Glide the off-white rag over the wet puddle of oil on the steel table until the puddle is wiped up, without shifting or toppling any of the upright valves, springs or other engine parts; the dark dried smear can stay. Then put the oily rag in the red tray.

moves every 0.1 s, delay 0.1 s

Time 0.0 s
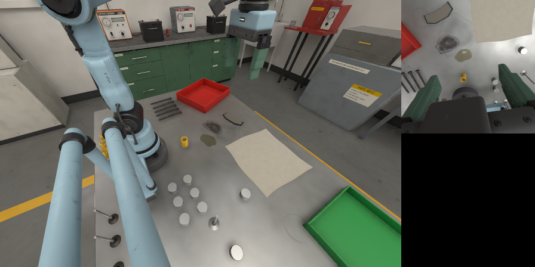C548 R530545349500600500549500413094

hold
R503508496500503500500
R507521491500508500500
R511536485500514500500
R514546481500518500500
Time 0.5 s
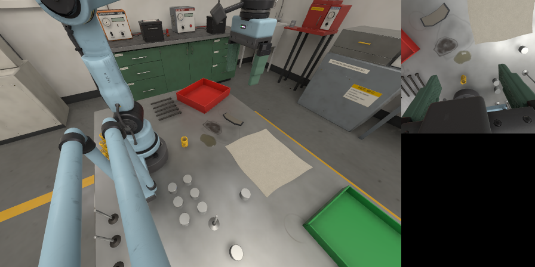C548 R532552346500600500541500409094

R516551478500520500500
R517551477500520500500
R515547479500520500500
R513542482499521500500
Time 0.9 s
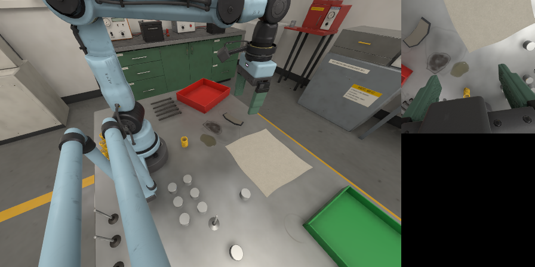C548 R538571338500600501516501401094

R511538485499521500500
R510537487500520500500
R510540487500517500500
R510545487500514500500
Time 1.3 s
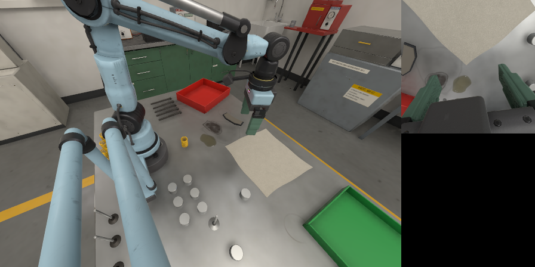C548 R543588332500600500487500401094

R510550487500511500500
R509553488500510500500
R507553491500509500500
R505551493500508500500
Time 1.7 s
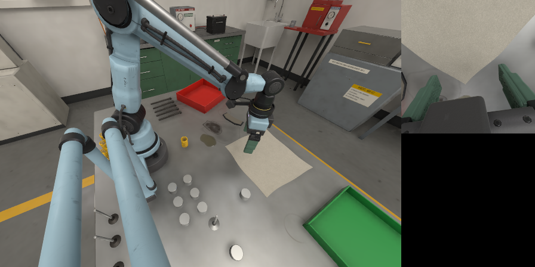C548 R546605328500600500476500403094

R503542495500507500500
R502530497500506500500
R502518498499504500500
R501510499
